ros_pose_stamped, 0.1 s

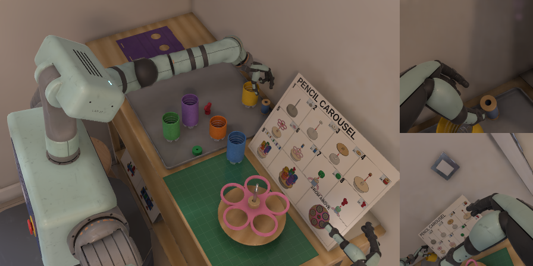R 495 -403 367, 24 97 -7, 90 -25 -37, 81, tips 13 -10 103, 18 89 104, 3 90 105. L 744 233 92, 4 -40 -91, -100 -9 0, 30, tips 13 -10 104, 13 -69 105, 6 -36 63. Base. Camera 49 -641 1116, 30 58 -75, 89 -45 1
right_pose: {position: {x: 0.4948, y: -0.4025, z: 0.3673}, orientation: {x: -0.649, y: -0.333, z: -0.451, w: 0.514}}
right_gripper: {position: 0.0806}
right_thumb: {thumb_x: 0.0126, thumb_y: -0.0104, thumb_z: 0.1033}
right_index: {index_x: 0.0178, index_y: 0.0890, index_z: 0.1043}
right_middle: {middle_x: 0.0034, middle_y: 0.0896, middle_z: 0.1053}
left_pose: {position: {x: 0.7437, y: 0.2325, z: 0.0924}, orientation: {x: 0.722, y: -0.660, z: 0.152, w: 0.140}}
left_gripper: {position: 0.0298}
left_thumb: {thumb_x: 0.0127, thumb_y: -0.0099, thumb_z: 0.1044}
left_index: {index_x: 0.0128, index_y: -0.0686, index_z: 0.1054}
left_middle: {middle_x: 0.0057, middle_y: -0.0361, middle_z: 0.0625}
base: {forward: 0.0000, left: 0.0000, turn_left: 0.000}

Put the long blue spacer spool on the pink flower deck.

right_pose: {position: {x: 0.4947, y: -0.4026, z: 0.3672}, orientation: {x: -0.650, y: -0.333, z: -0.451, w: 0.514}}
left_pose: {position: {x: 0.7438, y: 0.2276, z: 0.0808}, orientation: {x: 0.722, y: -0.660, z: 0.152, w: 0.140}}
left_gripper: {position: 0.0264}
left_thumb: {thumb_x: 0.0127, thumb_y: -0.0139, thumb_z: 0.1044}
left_index: {index_x: 0.0128, index_y: -0.0651, index_z: 0.1054}
left_middle: {middle_x: 0.0057, middle_y: -0.0361, middle_z: 0.0626}
